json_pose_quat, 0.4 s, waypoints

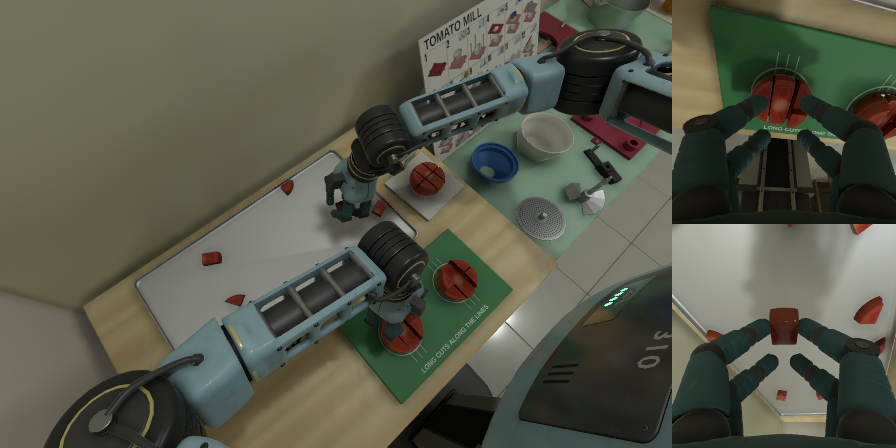R 484 -22 948, 16 18 -97, -94 32 -10, 20, tips 19 -18 131, 19 18 131, -19 13 130, -19 -13 130. L 255 43 948, -23 -7 -97, 18 -98 2, 26, tips 18 21 131, 19 -21 131, -19 -20 131, -19 21 131. Base. Camera 247 207 1554, 31 -29 -90, -64 -76 2
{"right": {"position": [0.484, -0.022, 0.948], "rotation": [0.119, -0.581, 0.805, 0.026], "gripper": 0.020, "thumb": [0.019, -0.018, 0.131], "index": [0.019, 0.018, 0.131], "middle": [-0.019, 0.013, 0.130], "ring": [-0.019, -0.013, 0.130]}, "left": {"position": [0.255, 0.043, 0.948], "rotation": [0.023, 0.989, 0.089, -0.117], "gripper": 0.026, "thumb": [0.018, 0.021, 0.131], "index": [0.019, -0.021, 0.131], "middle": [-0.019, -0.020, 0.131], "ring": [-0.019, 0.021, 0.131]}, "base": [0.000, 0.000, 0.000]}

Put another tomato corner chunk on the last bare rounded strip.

{"right": {"position": [0.380, -0.065, 0.946], "rotation": [0.019, -0.865, 0.496, 0.068], "gripper": 0.005, "thumb": [0.019, -0.014, 0.130], "index": [0.019, 0.012, 0.130]}, "left": {"position": [0.303, 0.065, 0.933], "rotation": [0.017, 0.967, 0.226, -0.116], "ring": [-0.019, 0.020, 0.131]}}
